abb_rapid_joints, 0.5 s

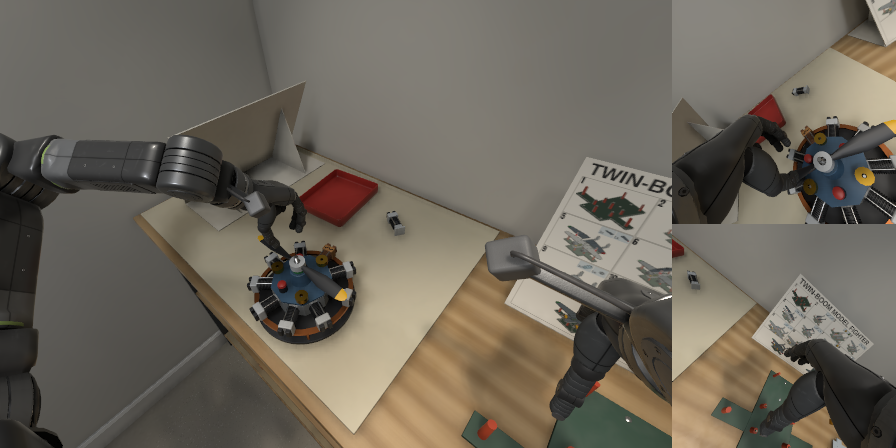R joints 114 50 -67 103 -103 98 -131, 528 -231 1074, 0 0 -100, 100 0 0, 96, tips 15 -12 123, 21 106 124, 4 106 125, -13 107 122, -28 104 102. L joints 142 53 -112 117 83 -74 67, 499 213 1003, 1 0 -100, -100 -6 -1, 38, tips 15 -20 124, 24 -73 125, 6 -73 125, -10 -40 67, -22 -39 60. Torso joints 179. Base. Camera 282 -156 1398, 51 53 -68, 67 -74 -8
T_ROB_R: MoveAbsJ [113.9,49.5,-66.9,102.6,-103.2,98.3,-130.8], vmax, fine, tool0;
T_ROB_R: g_MoveTo 96.0;
T_ROB_R: Set_thumb [14.9,-12.0,123.1];
T_ROB_R: Set_index [21.1,105.6,124.2];
T_ROB_R: Set_middle [3.9,106.3,125.3];
T_ROB_R: Set_ring [-12.5,106.7,121.6];
T_ROB_R: Set_little [-28.1,104.3,102.2];
T_ROB_L: MoveAbsJ [141.6,52.8,-111.8,117.0,83.1,-74.4,67.5], vmax, fine, tool0;
T_ROB_L: g_MoveTo 37.6;
T_ROB_L: Set_thumb [14.7,-20.4,124.4];
T_ROB_L: Set_index [23.8,-72.9,125.4];
T_ROB_L: Set_middle [6.3,-73.0,125.4];
T_ROB_L: Set_ring [-9.7,-40.2,66.6];
T_ROB_L: Set_little [-21.6,-39.4,59.6];
Set_torso [178.5];
Set_base [0.0,0.0,0.0];

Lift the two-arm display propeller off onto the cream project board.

T_ROB_R: MoveAbsJ [113.9,49.5,-66.8,102.6,-103.1,98.3,-130.8], vmax, fine, tool0;
T_ROB_L: MoveAbsJ [141.1,48.0,-109.1,119.9,84.2,-74.7,72.0], vmax, fine, tool0;
T_ROB_L: Set_thumb [14.5,-20.2,124.4];
T_ROB_L: Set_index [23.8,-72.5,125.4];
T_ROB_L: Set_middle [6.3,-72.9,125.4];
T_ROB_L: Set_ring [-9.8,-40.6,65.9];
T_ROB_L: Set_little [-21.3,-39.2,59.0];
